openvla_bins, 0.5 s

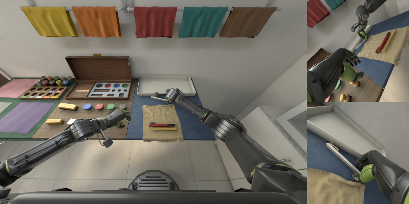R 112 -15 794, 2 56 83, 11 -83 55, 25, tips 15 27 124, 21 67 126, 4 67 125, -12 67 122, -28 69 110. L -155 115 573, 17 44 88, -56 78 -27, 30, tips 15 -24 125, 21 -69 126, 4 -69 125, -13 -70 122, -28 -71 110. Base. Head 0 49. Camera 1406, 0 -66 -75

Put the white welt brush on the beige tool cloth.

130 129 127 128 128 128 36 128 133 128 128 122 128 128 124 128 128 123 128 128 123 128 128 128 128 128 128 128 80 128 128 128 128 128 128 128 128 128 128 128 128 128 128 128 128 128 128 128 128
